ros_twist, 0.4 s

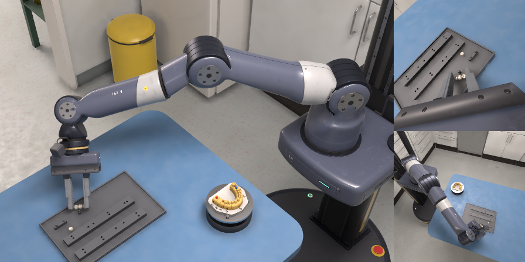R 712 -228 29, 39 56 -73, 82 -57 -1, 27. Base. Camera 985 540 1061, -45 -54 -72, -77 64 0

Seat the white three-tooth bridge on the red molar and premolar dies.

twist: {linear: {x: -0.037, y: 0.013, z: 0.055}, angular: {x: -0.01, y: -0.01, z: 0.06}}
gripper: {position: 0.024}
cmd_vel: {linear: {x: 0.000, y: 0.000}, angular: {z: 0.000}}
